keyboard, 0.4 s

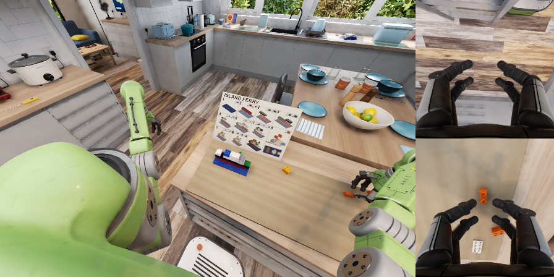R 682 624 229, -1 100 0, 33 0 94, 27, tips 19 -21 147, 18 22 146, -18 21 147, -18 -21 146. L -296 538 495, 0 100 0, -42 0 -91, 43, tips 18 30 146, 18 -29 146, -18 -30 146, -18 30 147. Base. Camera 684, 0 75 66, 100 0 0

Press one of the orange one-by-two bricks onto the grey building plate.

R> a2 f1
